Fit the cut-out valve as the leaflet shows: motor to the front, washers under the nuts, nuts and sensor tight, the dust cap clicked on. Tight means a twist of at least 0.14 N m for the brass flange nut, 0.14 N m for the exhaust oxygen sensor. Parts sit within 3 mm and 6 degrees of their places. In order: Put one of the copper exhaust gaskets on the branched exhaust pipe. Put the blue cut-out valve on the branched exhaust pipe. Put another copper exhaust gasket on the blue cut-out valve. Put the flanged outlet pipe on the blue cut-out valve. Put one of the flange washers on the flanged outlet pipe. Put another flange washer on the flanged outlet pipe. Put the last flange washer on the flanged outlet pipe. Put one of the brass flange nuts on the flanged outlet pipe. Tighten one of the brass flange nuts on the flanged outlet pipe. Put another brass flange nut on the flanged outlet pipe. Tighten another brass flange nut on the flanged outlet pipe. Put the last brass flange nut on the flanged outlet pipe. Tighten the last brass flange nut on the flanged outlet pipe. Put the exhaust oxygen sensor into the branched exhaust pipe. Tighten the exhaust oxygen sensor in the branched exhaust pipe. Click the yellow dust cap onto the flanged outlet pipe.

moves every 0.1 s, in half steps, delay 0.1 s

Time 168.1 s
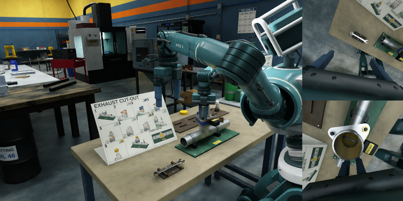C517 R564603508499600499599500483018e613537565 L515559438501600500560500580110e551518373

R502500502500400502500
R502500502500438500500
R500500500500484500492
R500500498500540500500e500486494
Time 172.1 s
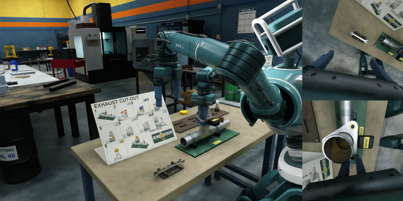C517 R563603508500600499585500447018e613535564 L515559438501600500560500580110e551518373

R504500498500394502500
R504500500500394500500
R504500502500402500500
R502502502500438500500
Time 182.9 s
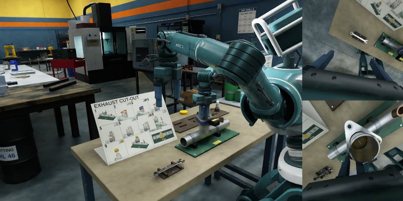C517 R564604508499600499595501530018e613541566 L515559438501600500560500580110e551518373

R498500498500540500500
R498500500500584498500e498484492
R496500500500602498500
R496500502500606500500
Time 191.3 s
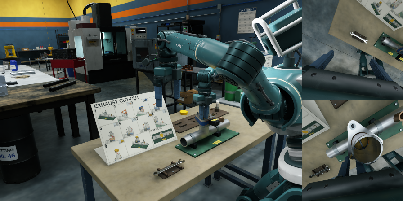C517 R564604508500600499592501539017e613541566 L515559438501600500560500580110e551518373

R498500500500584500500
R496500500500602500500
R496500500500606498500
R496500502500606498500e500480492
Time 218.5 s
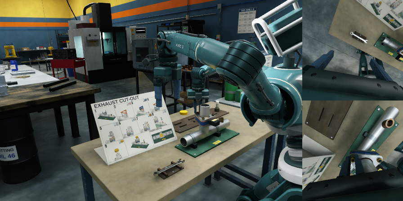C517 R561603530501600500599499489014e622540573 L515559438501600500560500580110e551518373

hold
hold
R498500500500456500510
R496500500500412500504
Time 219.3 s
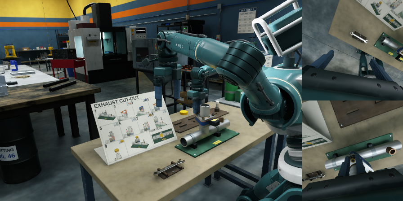C517 R560603530500600501583500556018e621542574 L515559438501600500560500580110e551518373

R498500496500394500500e496506498
R498500496500402500500
R500500498500438500500
R500500500500484500492
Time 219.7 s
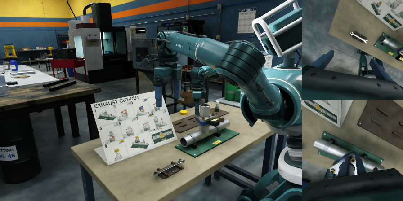C517 R560603529500600500516500599018e620544574 L515559438501600500560500580110e551518373

R500500502500540500500
R502500502500584500500
R502500504500604500500
R502500504502606500500e504480498
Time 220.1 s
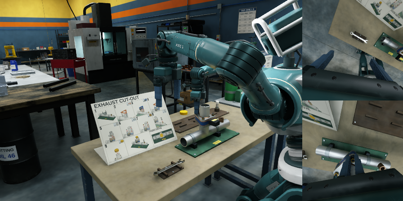C517 R560603530500600500550500586013e621544574 L515559438501600500560500580110e551518373

R504500502502606500500
R504500502502606500500
R504500502500606500500
R504498500500598500500
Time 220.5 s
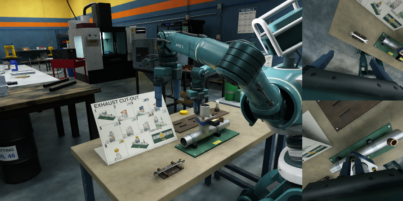C517 R560603530500600500594499535013e621541574 L515559438501600500560500580110e551518373

R502498500500562500500
R500498500500516500505
R498498500500460500500e498498498
R496500500500416500500
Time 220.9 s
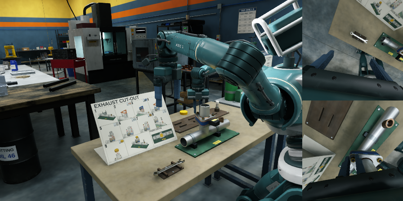C517 R561603530500600500600500494018e622540574 L515559438501600500560500580110e551518373

R496502498500398500500
R496502498500394500500
R498500498498394500500
R498500498498394498500
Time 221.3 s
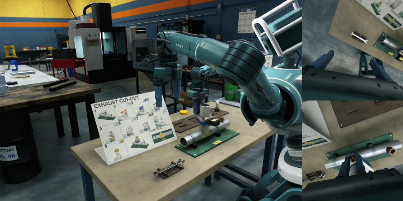C517 R560603530500600500577500563018e621542574 L515559438501600500560500580110e551518373

R498500496500394500500e496504498
R498500496500400500500
R500500498500438500500
R500500500500484500493
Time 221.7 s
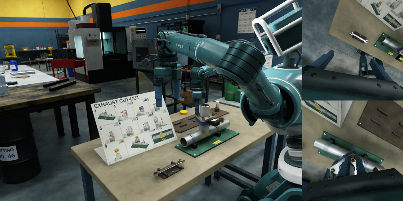C517 R560603529500600500515500599018e620544574 L515559438501600500560500580110e551518373

R500500502500540500500
R500500504500584500500
R502500504502604500500
R502498504502606500500e504482498
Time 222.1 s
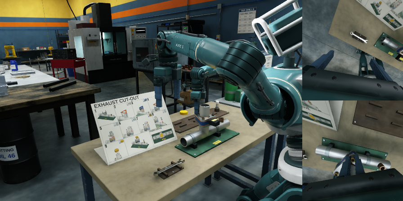C517 R560604530500600500550500587014e621544574 L515559438501600500560500580110e551518373

R502498504502606500500
R504498502502606500500
R504498502502606500500
R504498502500598500500
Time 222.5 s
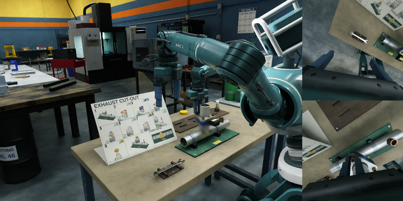C517 R560604530501600500594499535014e621541574 L515559438501600500560500580110e551518373

R502498500500562502500
R500498500502516500510
R498498500500460500504e498498498
R496500500500418500500
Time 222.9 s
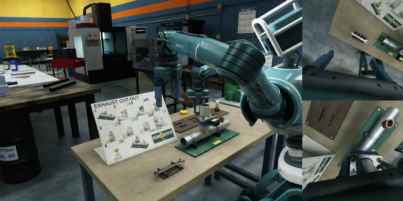C517 R561603530501600501600499494021e622540573 L515559438501600500560500580110e551518373

R496502500498398500500
R496502498498394500500
R498500498500394500500
R498500496500394500500e496506498
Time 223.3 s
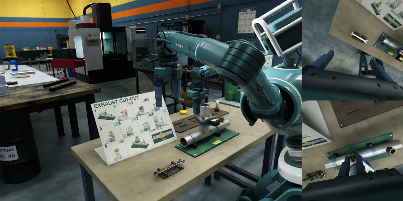C517 R560603530500600500578500563018e621543574 L515559438501600500560500580110e551518373

R498500496500394500500
R498500496500400500500
R500500498500436498500
R500500500500484498492
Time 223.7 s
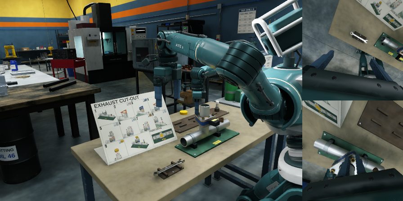C517 R560603529500600500515500599018e620545574 L515559438501600500560500580110e551518373

R500500500500540500500
R502500504500584500500
R502500504500604500500e504484500
R502500504502606500500
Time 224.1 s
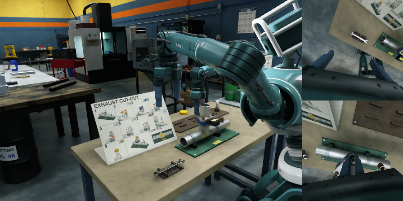C517 R560603530501600500550500587013e620545574 L515559438501600500560500580110e551518373

R504500502502606500500
R504500502502606500500
R504500502502606500500
R504500500502598500500e504480496
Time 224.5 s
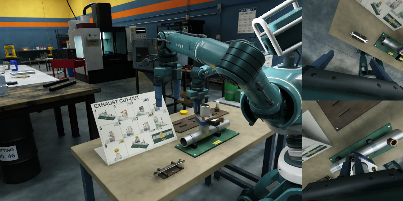C517 R561603530501600500597499526013e621542574 L515559438501600500560500580110e551518373

R502500500500562502500
R500500500500516500505
R498500500500460500500
R496500500500418500500
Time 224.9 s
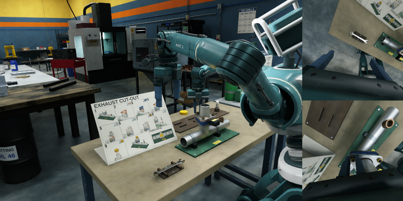C517 R561603530501600500600499494018e622539573 L515559438501600500560500580110e551518373

R496500498500398500500
R496500498498394500500
R498500498498394500500
R498500498500394500500
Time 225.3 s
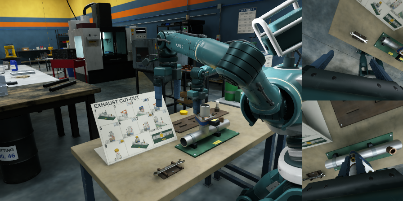C517 R560603530500600500577500563018e621543574 L515559438501600500560500580110e551518373

R498500496500394500500e496506498
R498500496500400498500
R498500498500438500500
R500500500500478500500
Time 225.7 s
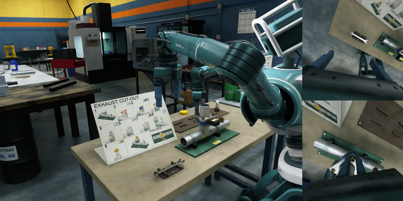C517 R560603529501600500515499599018e620545574 L515559438501600500560500580110e551518373

R500500500500496500500
hold
hold
R502500502500544500493
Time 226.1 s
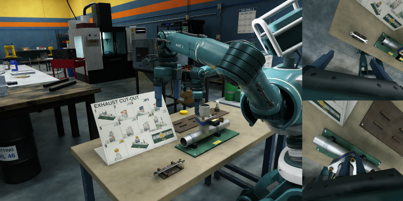C517 R560603529500600500511500599018e620545574 L515559438501600500560500580110e551518373

R502500502500588500500
R502500504502606500500e504484500
R502500504502606500500
R504500504502606500500
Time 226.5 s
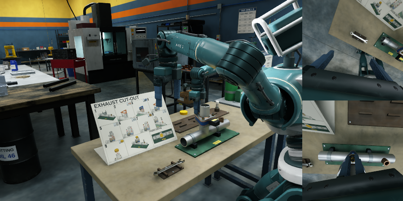C517 R560603530501600500566499575014e621544574 L515559438501600500561500580110e551518373

R504500502500606500500
R504500502500606500500e506482498
R504500500502598500500
R502500500502562500500
